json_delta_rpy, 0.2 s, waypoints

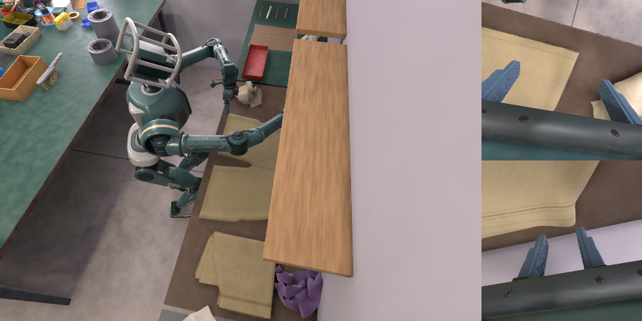R 730 -181 837, 54 -19 -82, 34 94 0, 40. L 365 78 890, -3 -5 -100, 33 94 -6, 110. Base. Camera 268 -916 1929, 8 52 -85, 99 -15 0

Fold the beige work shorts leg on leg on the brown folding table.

{"right": {"position": {"x": -0.2, "y": 0.3, "z": -0.2}}, "left": {"position": {"x": 1.8, "y": -1.3, "z": -5.2}, "rotation": {"roll": 1.9, "pitch": -1.0, "yaw": -0.3}}, "base": {"forward": -0.2, "left": -0.1, "turn_left": 0.0}}
